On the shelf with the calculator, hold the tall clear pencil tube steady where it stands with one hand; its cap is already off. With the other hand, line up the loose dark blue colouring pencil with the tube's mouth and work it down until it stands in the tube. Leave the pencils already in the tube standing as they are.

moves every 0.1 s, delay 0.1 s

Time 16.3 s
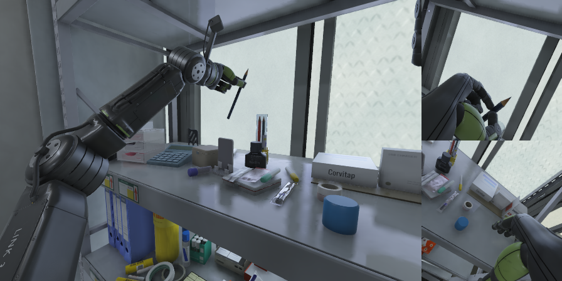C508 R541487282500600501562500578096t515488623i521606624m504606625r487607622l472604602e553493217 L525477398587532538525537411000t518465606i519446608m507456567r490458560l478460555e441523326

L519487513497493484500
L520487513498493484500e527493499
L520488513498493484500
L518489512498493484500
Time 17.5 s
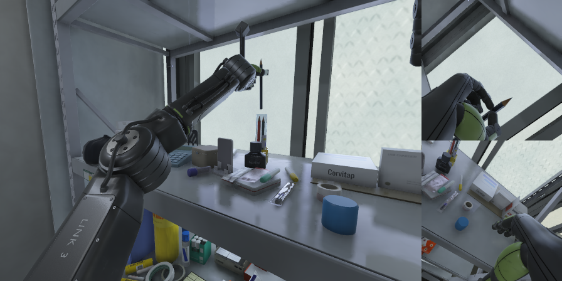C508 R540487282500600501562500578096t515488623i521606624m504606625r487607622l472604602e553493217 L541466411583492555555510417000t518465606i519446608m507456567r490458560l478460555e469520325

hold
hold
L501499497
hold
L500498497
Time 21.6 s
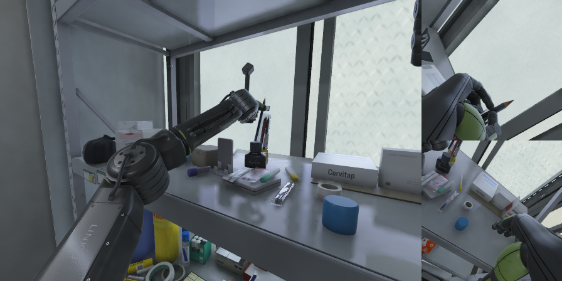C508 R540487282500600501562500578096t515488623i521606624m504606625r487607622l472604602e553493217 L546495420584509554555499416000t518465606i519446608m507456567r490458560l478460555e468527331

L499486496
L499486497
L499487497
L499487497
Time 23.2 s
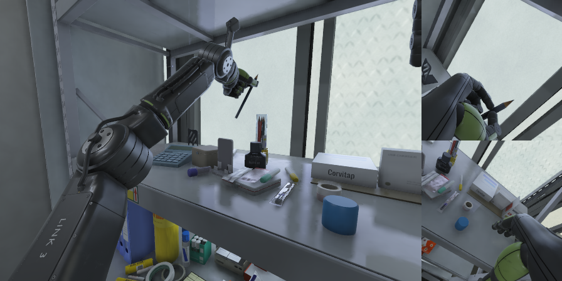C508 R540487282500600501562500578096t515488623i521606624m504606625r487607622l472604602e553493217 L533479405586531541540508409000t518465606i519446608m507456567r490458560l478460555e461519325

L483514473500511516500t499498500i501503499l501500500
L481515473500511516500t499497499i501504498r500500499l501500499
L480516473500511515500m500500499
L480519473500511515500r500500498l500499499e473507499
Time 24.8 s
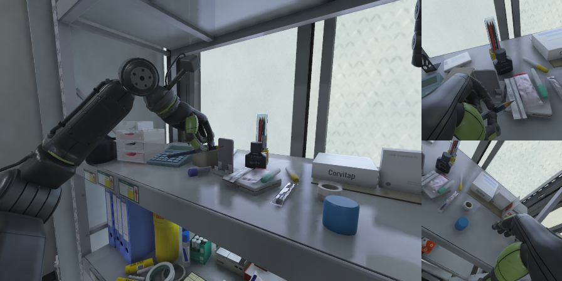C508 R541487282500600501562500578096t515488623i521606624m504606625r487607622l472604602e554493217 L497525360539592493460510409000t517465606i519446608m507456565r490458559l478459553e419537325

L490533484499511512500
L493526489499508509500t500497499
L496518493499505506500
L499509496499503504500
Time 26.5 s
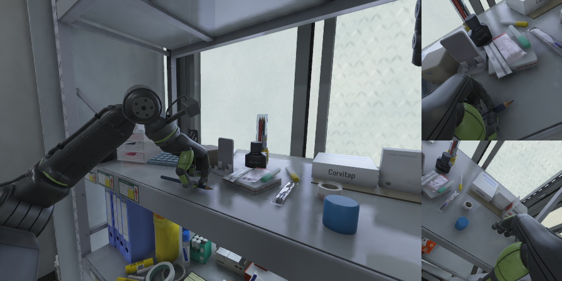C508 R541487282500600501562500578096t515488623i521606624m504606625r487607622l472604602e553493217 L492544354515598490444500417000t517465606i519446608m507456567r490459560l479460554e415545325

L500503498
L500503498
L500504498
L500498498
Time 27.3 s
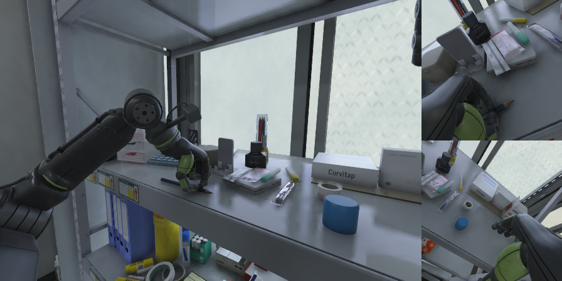C508 R541487282500600501562500578096t515488623i521606624m504606625r487607622l472604602e553493218 L492546354514599491444500417000t517465606i519446607m507456567r490459560l479460554e414546325

hold
L500498498i500502499m500500501
Lt500499500i500501500
L500497498t500501500i500499500m500500499
L501495498t500503501i500497500m500500499
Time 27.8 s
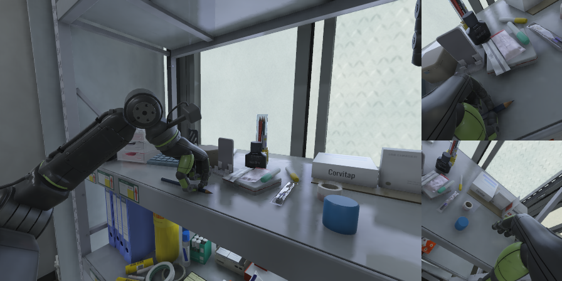C508 R541487282500600501562500578096t515488623i521606624m504606625r487607622l472604602e553493217 L492545354514599491444500417000t517465606i519446608m507456568r490459560l479460554e414546325

L501489498501500501500t500505500i499495499
L501484498502500502500t500509502i499489500m500500502r500500502l500500502
L503488497504500506500t500505500i499490500m500499503r500501503l500501502
L504495495507500510500m499500505r500502503l500502503
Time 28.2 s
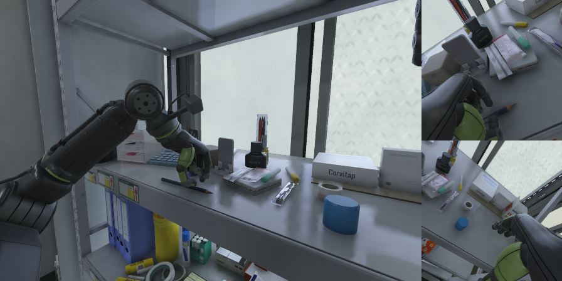C508 R541487282500600501562500578096t515488623i521606624m504606625r487607622l472604602e554493217 L492541354511599493444500417011t517473607i518438607m507456568r490459561l479460555e416543325

L505499495509500513500m499501505r500501503l501501503
L506500495509500513500
L506500495509500513500m500500502r500500502
L504500495508500512500l500499501
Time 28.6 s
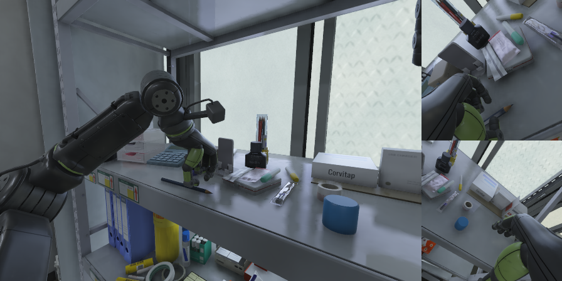C508 R541487282500600501562500578096t515488623i521606624m504606625r487607622l472604602e553493217 L494541353493600505444500417013t517473607i518433608m506457573r490460565l479462558e421537326

L503499496506500509500r500500501
L502499497504500506500
L501499497502500503500
Le499497498
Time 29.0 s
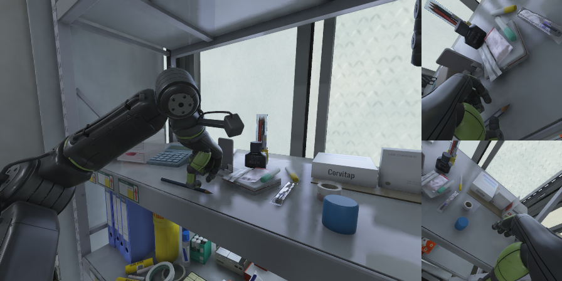C508 R541487282500600501562500578096t515488623i521606624m504606625r487607622l472604602e553493218 L494541353480597513444500417013t517473607i518433608m506456574r490460566l479461559e425533326

hold
hold
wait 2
L500500498
L499502497
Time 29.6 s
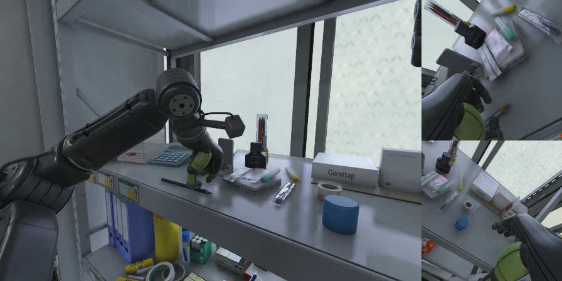C508 R541487282500600501562500578096t515488623i521606624m504606625r487607622l472604602e553493217 L494541353480597513444500417013t517473607i518433608m506456574r490460566l479461559e425533326

L499504497
L499505497
L500504498
L500503498
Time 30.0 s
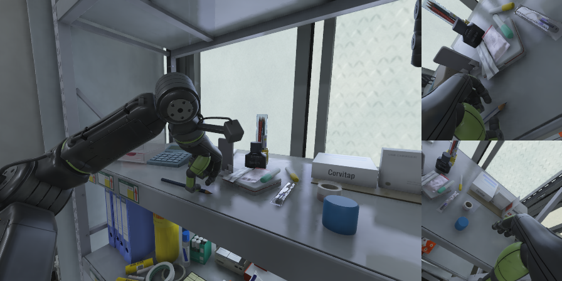C508 R541487282500600501562500578096t515488623i521606624m504606625r487607622l472604602e553493217 L494543352480597513444500417013t517473607i518433608m506456574r490460566l479461559e424534326

L500504498
L500504498
L500504498
L501504498
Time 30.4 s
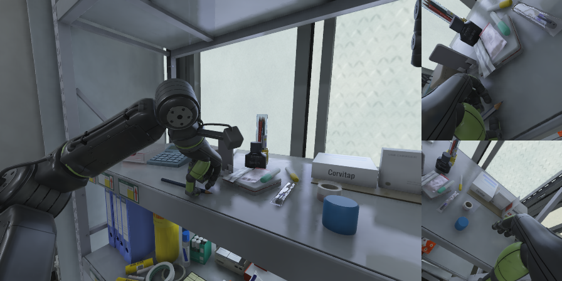C508 R541487282500600501562500578096t515488623i521606624m504606625r487607622l472604602e553493217 L494545352480597513444500417013t517473607i518433607m506456574r490460566l479461559e424535326

L500498498
hold
Li499500501
hold
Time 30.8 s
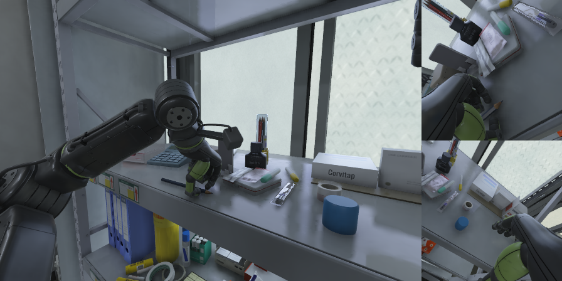C508 R541487282500600501562500578096t515488623i521606624m504606625r487607622l472604602e554493218 L494545352480597513444500417013t517473606i518433607m506456574r490460566l479461559e424535326

hold
hold
L501499498t501495500i501505500
hold
Li501505500
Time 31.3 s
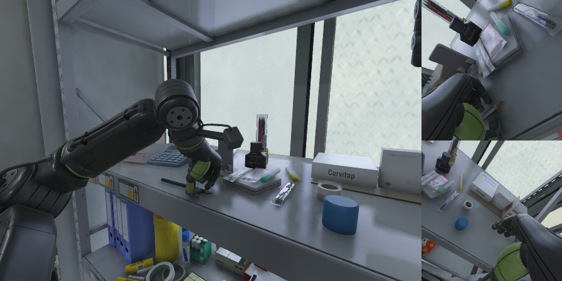C508 R541487282500600501562500578096t515488623i521606624m504606625r487607622l472604602e553493218 L494545352480597513444500417009t517470607i518436608m506456574r490460566l479461559e424535326

Lt500498500i500505500
Li500505500
Lt500498500i501505500
Lt500497500i501505500
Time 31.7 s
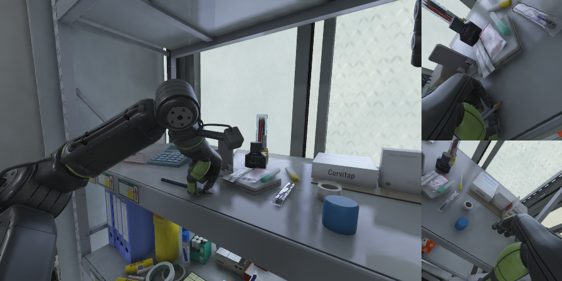C508 R541487282500600501562500578096t515488623i521606624m504606625r487607622l472604602e553493217 L494545352480597513444500417003t518467607i518442608m506456574r490460566l479461559e424535326

Lt500496500i500505500
Li500504500
Lt500500499i500501500
Lt501498498i501503498m500500498r500499498l500500498
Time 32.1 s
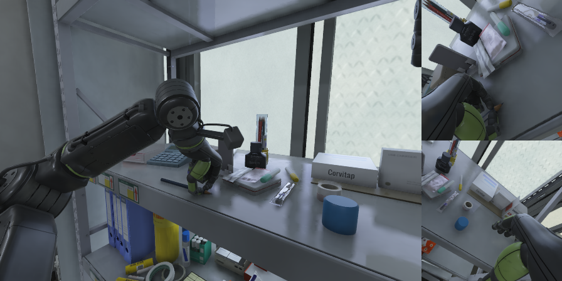C508 R541487282500600501562500578096t515488623i521606624m504606625r487607622l472604602e553493218 L494545352480597513444500417000t517465607i519445608m506456574r490460566l479461559e424535326

Lm500500497r500500497
L500500498t500496498i500504498m500500497r500500497l501500497
L500500498m500500497r500500497
Lm500500497r500500497l500500498
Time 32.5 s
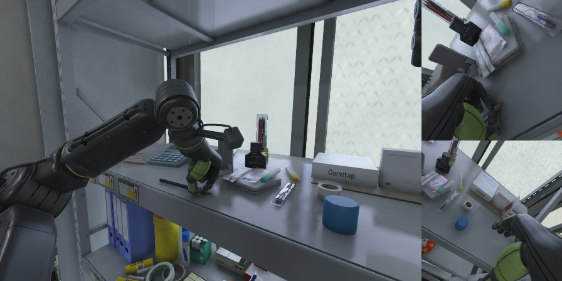C508 R541487282500600501562500578096t515488623i521606624m504606625r487607622l472604602e553493217 L494545352480597513444500417000t518465606i519446607m506456571r490460563l479461557e424535326

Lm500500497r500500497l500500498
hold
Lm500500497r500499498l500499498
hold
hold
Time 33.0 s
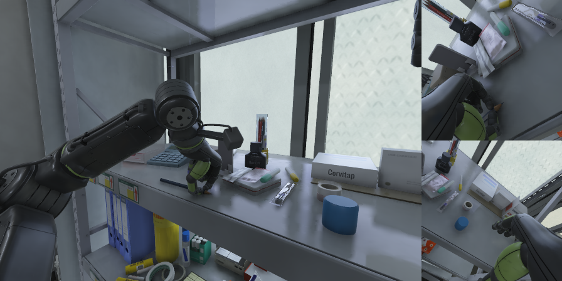C508 R541487282500600501562500578096t515488623i521606624m504606625r487607622l472604602e553493218 L494545352480597513444500417000t518465606i519446608m506456566r490459559l479460554e424535326

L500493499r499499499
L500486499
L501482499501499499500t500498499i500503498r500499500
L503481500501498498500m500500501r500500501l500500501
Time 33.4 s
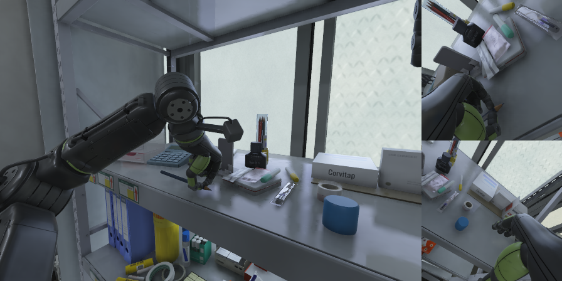C508 R541487282500600500562500578096t515488623i521606624m504606625r487607622l472604602e553493217 L494542352481597513445500417000t517465606i519446608m506456565r490459558l478460553e425534326

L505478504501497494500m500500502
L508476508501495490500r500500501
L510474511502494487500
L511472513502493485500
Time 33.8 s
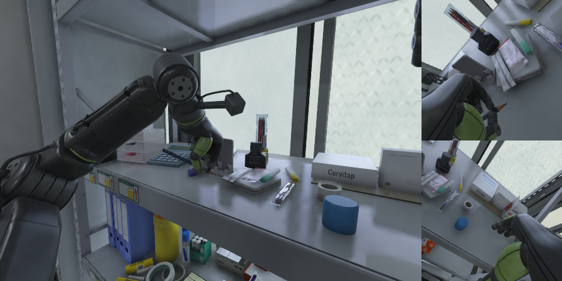C508 R541487282500600501562500578096t515488623i521606624m504606625r487607622l472604602e553493217 L497532355491599514450507414000t517465606i519446608m506456567r490458559l478460554e427531326

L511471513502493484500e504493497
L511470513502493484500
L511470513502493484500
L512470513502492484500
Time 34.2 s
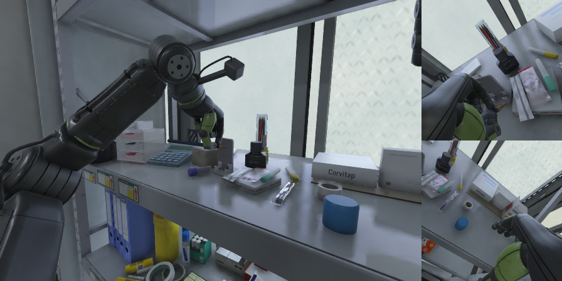C508 R541487282500600500562500578096t515488623i521606624m504606625r487607622l472604602e553493218 L503520362513598516463520409000t517465606i519446608m506456567r490458560l478460554e430528325

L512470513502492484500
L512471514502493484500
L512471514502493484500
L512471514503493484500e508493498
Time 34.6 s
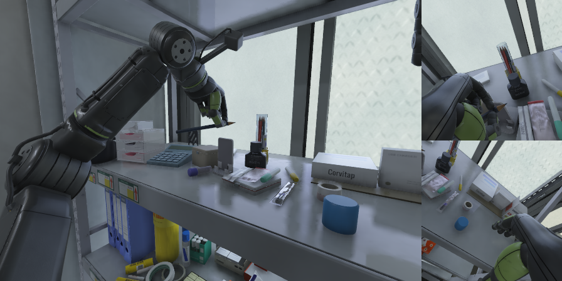C508 R541487282500600501562500578096t515488623i521606624m504606625r487607622l472604602e553493218 L508507369534592521480529407000t517465606i519446608m506456567r490458560l478460554e434525325

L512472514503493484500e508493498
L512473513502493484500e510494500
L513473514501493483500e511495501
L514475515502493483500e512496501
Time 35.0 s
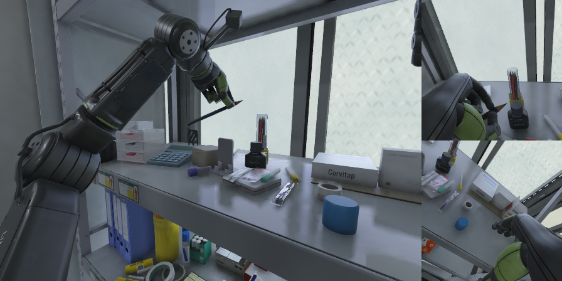C508 R541487282500600501562500578096t515488623i521606624m504606625r487607622l472604602e553493217 L515494377553580528498534406000t517465606i519446608m506456567r490458560l478460554e439522324

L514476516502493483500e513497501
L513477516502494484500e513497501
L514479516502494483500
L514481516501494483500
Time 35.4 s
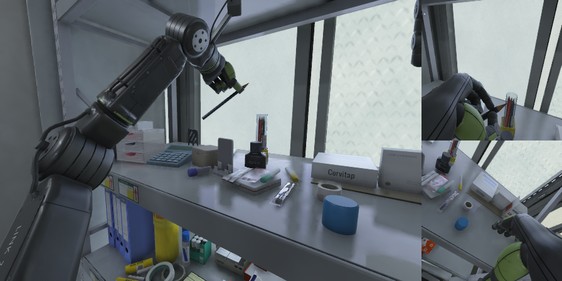C508 R541487282500600500562500578096t515488623i521606624m504606625r487607622l472604602e553493217 L521484385568564536516535408000t517465606i519446608m506456567r490458560l478460554e445520324

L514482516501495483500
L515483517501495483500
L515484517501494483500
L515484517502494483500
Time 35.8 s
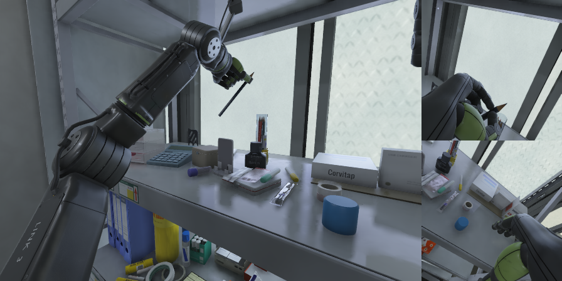C508 R540487282500600501562500578096t515488623i521606624m504606625r487607622l472604602e553493217 L528476394579544542531529410000t517465606i519446608m506456567r490458560l478460554e452520325

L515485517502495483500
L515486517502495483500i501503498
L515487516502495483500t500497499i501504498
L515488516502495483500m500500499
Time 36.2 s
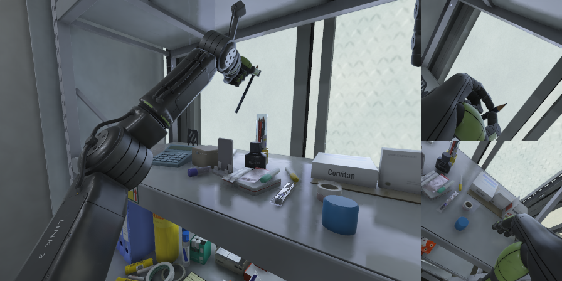C508 R540487282500600501562500578096t515488623i521606624m504606625r487607622l472604602e553493217 L534469402584522549545522413000t517465606i519446607m506456567r490458560l478460554e461520326

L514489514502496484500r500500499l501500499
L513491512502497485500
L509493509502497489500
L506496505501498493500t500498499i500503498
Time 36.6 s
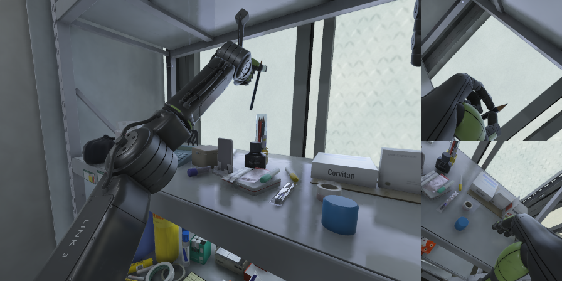C508 R540487282500600501562500578096t515488623i521606624m504606625r487607622l472604602e553493217 L540464409584501554553512416000t517465606i519447608m506456566r490458559l479460553e472520325

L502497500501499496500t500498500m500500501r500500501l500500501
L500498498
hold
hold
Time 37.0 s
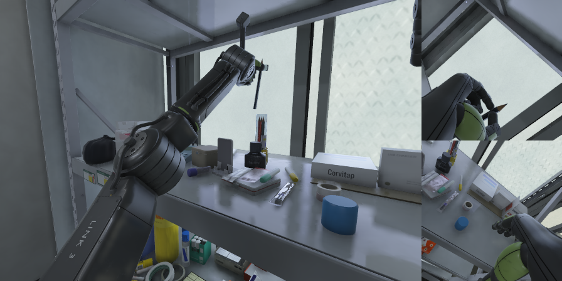C508 R540487282500600501562500578096t515488623i521606624m504606625r487607622l472604602e553493217 L541463411583496555555510417000t517465607i519447608m506456567r490459560l478460554e475521325

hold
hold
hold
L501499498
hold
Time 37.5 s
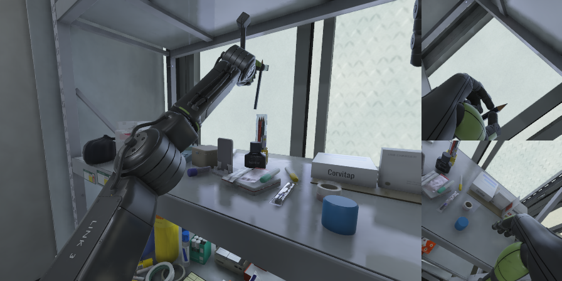C508 R540487282500600501562500578096t515488623i521606624m504606625r487607622l472604602e553493217 L541463411583496555555511417000t517465607i519447608m506456567r490458560l478460554e475521325

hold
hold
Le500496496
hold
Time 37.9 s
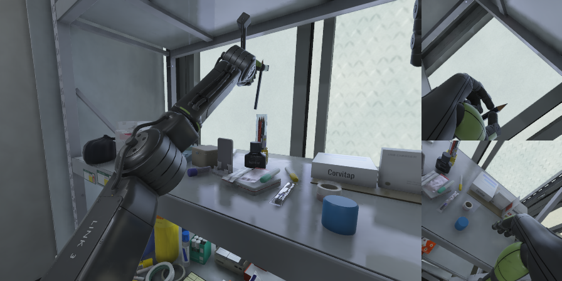C508 R540487282500600501562500578096t515488623i521606624m504606625r487607622l472604602e553493217 L541463411583496555555510417000t517465607i519447608m506456567r490458560l478460554e476521325

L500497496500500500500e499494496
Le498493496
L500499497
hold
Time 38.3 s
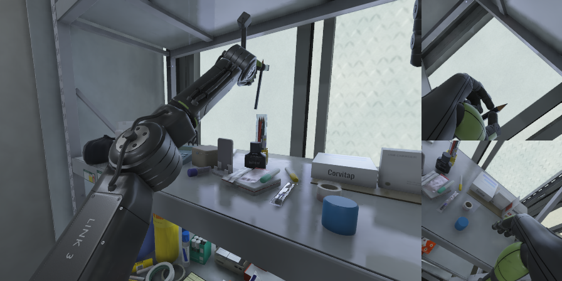C508 R540487282500600501562500578096t515488623i521606624m504606625r487607622l472604602e553493217 L542463411583496555555510417000t517465607i519447608m506456567r490458560l478460554e475518323

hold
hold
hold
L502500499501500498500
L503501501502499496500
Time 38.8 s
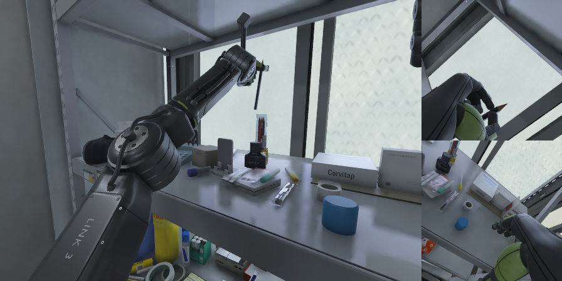C508 R540487282500600501562500578096t515488623i521606624m504606625r487607622l472604602e553493217 L541464411583496555555510417000t517465607i519447608m506456567r490458560l478460554e474518323

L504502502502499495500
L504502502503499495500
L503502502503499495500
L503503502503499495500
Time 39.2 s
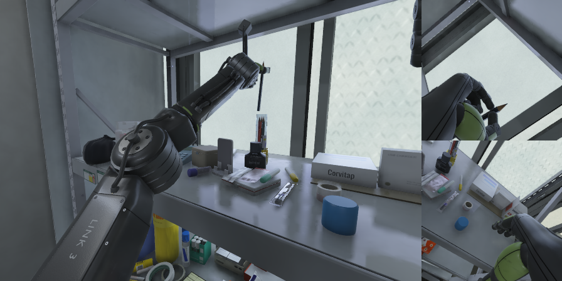C508 R540487282500600501562500578096t515488623i521606624m504606625r487607622l472604602e553493217 L543464413582489556557509418000t517465607i519447608m506456567r490458560l478460554e475520324

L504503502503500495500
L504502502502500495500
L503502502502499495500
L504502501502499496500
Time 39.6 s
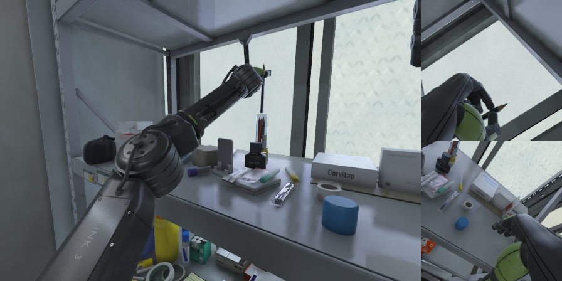C508 R540487282500600501562500578096t515488623i521606624m504606625r487607622l472604602e553493217 L544466415580480556558508419000t517465607i519447608m506456567r490458560l478460554e475522325

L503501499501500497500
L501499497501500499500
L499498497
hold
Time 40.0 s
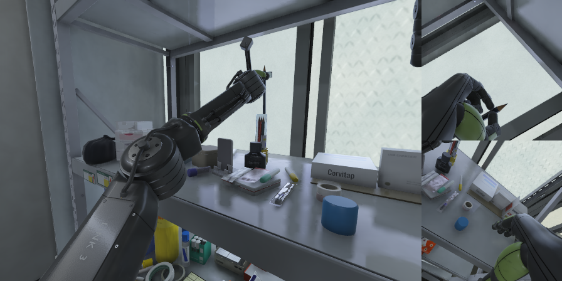C508 R540487282500600501562500578096t515488623i521606624m504606625r487607622l472604602e553493217 L545467416579476556559507420000t517465607i519447608m506456567r490458560l478460554e476523326

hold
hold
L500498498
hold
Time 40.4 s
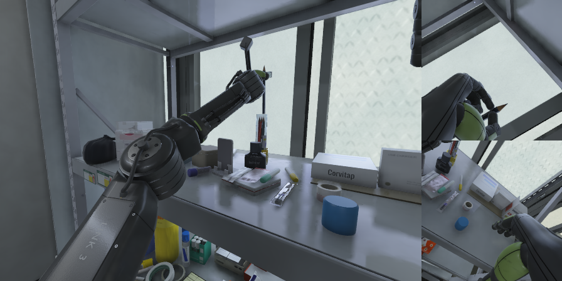C508 R540487282500600501562500578096t515488623i521606624m504606625r487607622l472604602e553493217 L545466416579476556559507420000t517465607i519447608m506456567r490458560l478460554e476523326

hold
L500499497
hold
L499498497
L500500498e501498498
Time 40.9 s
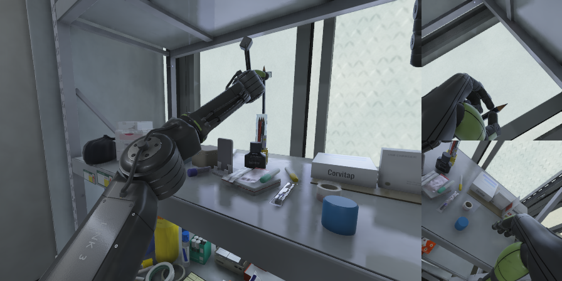C508 R540487282500600501562500578096t515488623i521606624m504606625r487607622l472604602e553493217 L545466416579476556559507420000t517465607i519447608m506456567r490458560l478460554e476523326

L501504499499500500500
L501506499498500501500
L501507500
L501508500499500500500
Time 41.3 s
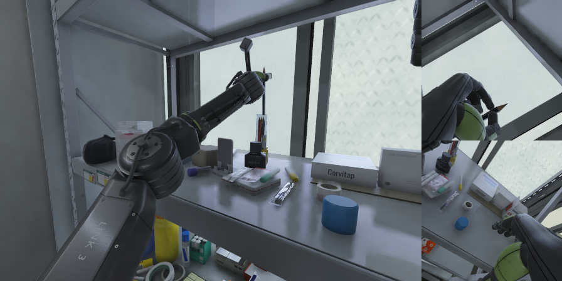C508 R540487282500600501562500578096t515488623i521606624m504606625r487607622l472604602e553493217 L545468416579477556559506420000t517465607i519447608m506456567r490458560l478460554e475522326

L500510500498500500500
L499511501497500500500
L499513501497500499500
L499514500497500499500
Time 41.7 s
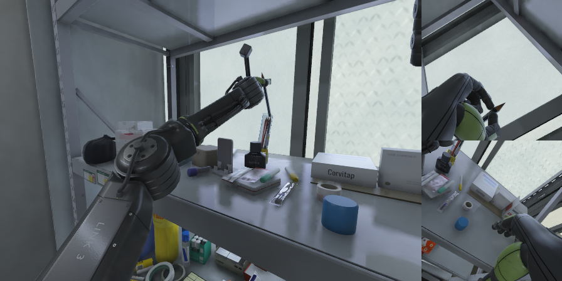C508 R540487282500600501562500578096t515488623i521606624m504606625r487607622l472604602e553493217 L545473417579479557559504419000t517466607i519446608m506456567r490458560l478460554e473524327

L499514500498501500500
L499515499498501500500
L499515499498500500500
L500514499498500501500e495510507
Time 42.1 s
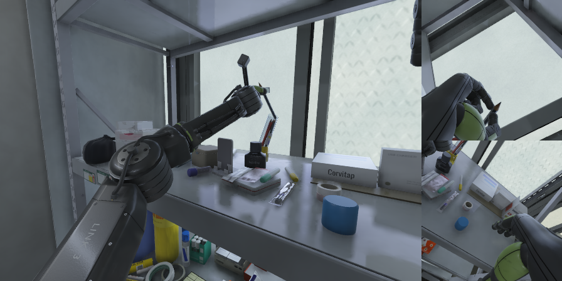C508 R540487282500600501562500578096t515488623i521606624m504606625r487607622l472604602e553493217 L544480418579480557559500419000t517466607i519446608m506456567r490458560l478460554e469526330

L500514499t501496498i501502499m500500501r500500501e495513509
L500515498499500501500e494514509
L499514498499500501500e494514508
L499514498499500501500e495515508
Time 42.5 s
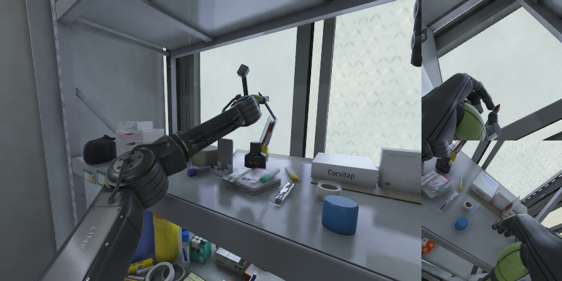C508 R540487282500600501562500578096t515488623i521606624m504606625r487607622l472604602e553493217 L544487419580483558559499419000t517465607i520447607m506456568r490459560l478460554e466531333

L499513497e496515508
L499509497e497513506
L500503498e499506502
hold
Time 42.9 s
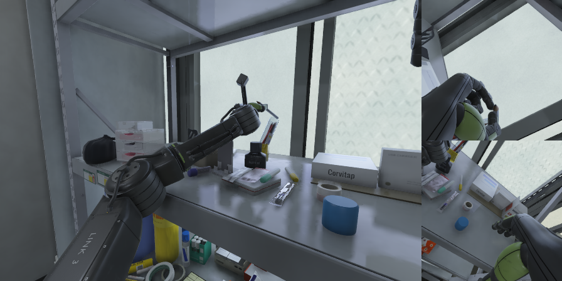C508 R540487282500600501562500578096t515488623i521606624m504606625r487607622l472604602e553493217 L544493419580484558559498419000t518465607i520447607m506456568r490459561l479460554e464537336

hold
Li500502500l500500501
hold
hold
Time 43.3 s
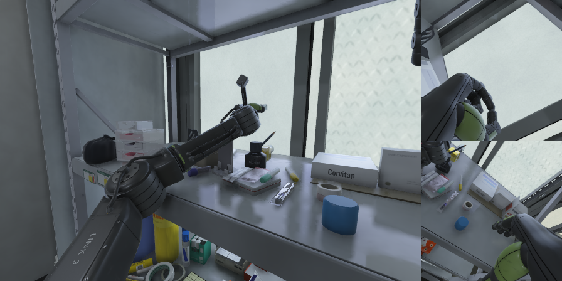C508 R540487282500600501562500578096t515488623i521606624m504606625r487607622l472604602e553493217 L544494419580484558559498419000t518462606i520449607m506456568r490459561l478460554e464537337

Lt500498499i500502499
Lm500500499r500500499l501500499
Lt500497499i500502499
Li500502499m500499498r500500498l500500499
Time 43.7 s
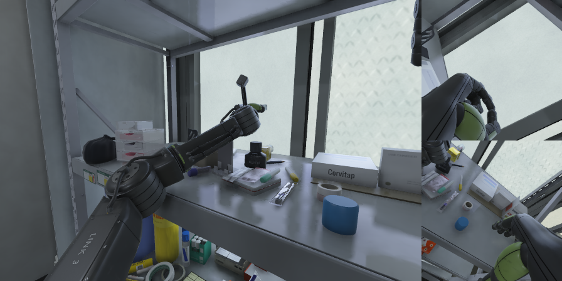C508 R540487282500600501562500578096t515488623i521606624m504606625r487607622l472604602e553493217 L544494419580484558559498419000t518462605i520450607m506456568r490459561l478460555e464537336

Lt500499500i500501500m500500499r500500499
Lt500499500m500500501
Lt500503505i499496507m500501505
Lt501512513i497480516m499499524r500500501l501500501
Lt499534518i499462517m498481546r500501503l501500502
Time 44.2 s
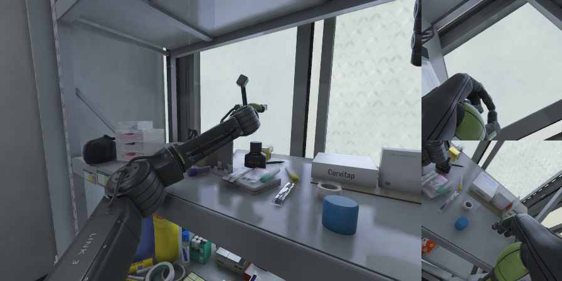C508 R540487282500600501562500578096t515488623i521606624m504606625r487607622l472604602e553493217 L544494419580484558559498419000t518463609i519446612m506457570r490459559l478460554e464537336

Lt498541512i504457509m498452550r500501505l500500503
Lt499532504i504468500m500440531r500501505l500500503
Lt499517499i505484498m502458510r500501503
Lt499508499i503493499m502480500r500500502l500500502
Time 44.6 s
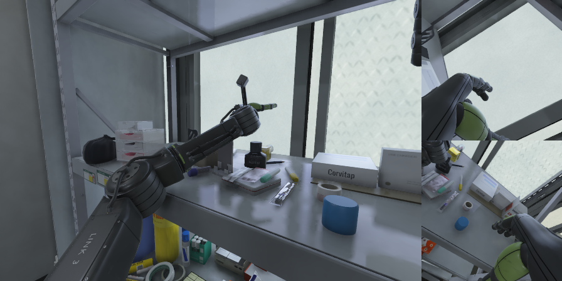C508 R540487282500600501562500578096t515488623i521606624m504606625r487607622l472604602e553493217 L544494419580484558559498419089t517506624i521398625m505405626r490460565l479460557e464537336

Lt499505499
Ll500501501
L500499497499500501500t499495501i501506501m500506500
L499500495498499502500t499489501i500512500m500512500
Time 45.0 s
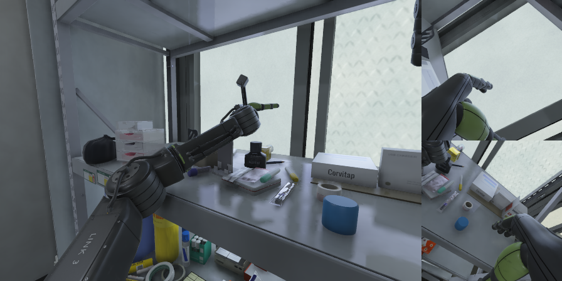C508 R540487282500600501562500578096t515488623i521606624m504606625r487607622l472604602e553493217 L544494419580484558559498419096t516512623i523396625m506394625r490460566l478460559e464537336

L498501492496497504500t500485501m500512500
L497504489493495507500t500488500i500506498m500512500
L497506486492494508500t500496500i501502499m500505500
L497506485491493509500t500496500i500505500m500505500
